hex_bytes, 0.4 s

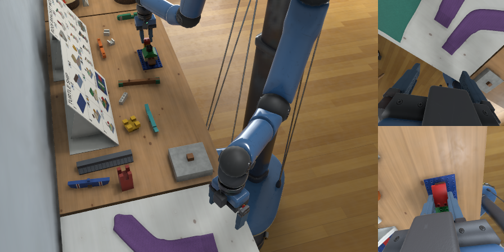R -185 1174 1683, 0 100 0, 96 0 27, 30. L 124 997 615, 0 100 0, -64 0 77, 94. Base. Camera 1258, 1 73 69, 100 -2 0

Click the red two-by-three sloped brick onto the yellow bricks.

8037FF79C8008008008F0800800800800800800000800800800
